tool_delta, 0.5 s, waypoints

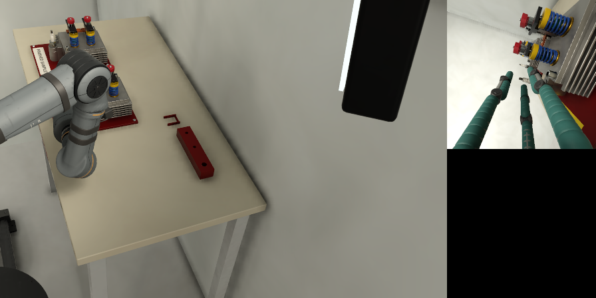R -303 845 1048, -26 -1 97, 83 52 23, 40. Base. Camera 1808, 10 70 71, 99 -15 0

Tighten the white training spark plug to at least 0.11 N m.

R504497503479465500500 B500500500
